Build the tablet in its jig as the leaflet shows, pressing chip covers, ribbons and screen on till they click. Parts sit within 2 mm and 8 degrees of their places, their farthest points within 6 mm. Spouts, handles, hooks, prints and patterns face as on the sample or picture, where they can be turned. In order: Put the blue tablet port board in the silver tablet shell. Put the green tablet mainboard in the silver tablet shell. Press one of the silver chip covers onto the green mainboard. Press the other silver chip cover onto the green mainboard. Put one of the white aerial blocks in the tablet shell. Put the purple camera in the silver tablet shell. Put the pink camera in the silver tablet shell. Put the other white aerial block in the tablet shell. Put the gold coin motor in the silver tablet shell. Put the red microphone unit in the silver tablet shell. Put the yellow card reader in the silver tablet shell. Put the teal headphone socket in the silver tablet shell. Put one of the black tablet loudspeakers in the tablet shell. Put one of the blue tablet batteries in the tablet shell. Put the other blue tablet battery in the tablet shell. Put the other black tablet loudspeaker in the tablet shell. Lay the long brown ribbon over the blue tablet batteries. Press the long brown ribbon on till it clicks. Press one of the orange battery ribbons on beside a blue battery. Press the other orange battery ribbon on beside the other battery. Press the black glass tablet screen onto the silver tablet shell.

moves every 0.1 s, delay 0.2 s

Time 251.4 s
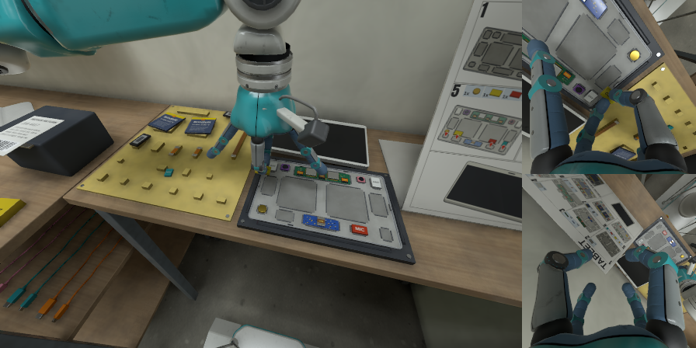C545 R563469308526596504406525523060t500463623i536500623m500536623r464500623e605422260 L501554305501600501477501403004t500509622i589500614m500492622r412500615e428506305 E513546

L512509472
L506512485
L502508495500501500500
L501502498
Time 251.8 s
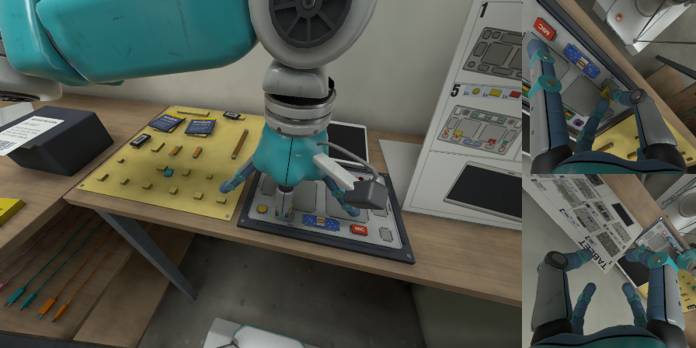C545 R563469308526596504406525523060t500463623i536500623m500536623r464500623e605422260 L508557291501600501477501403004t500509622i589500614m500492622r412500615e436511301 E513546

hold
hold
L499500500
L499501500
L499502499
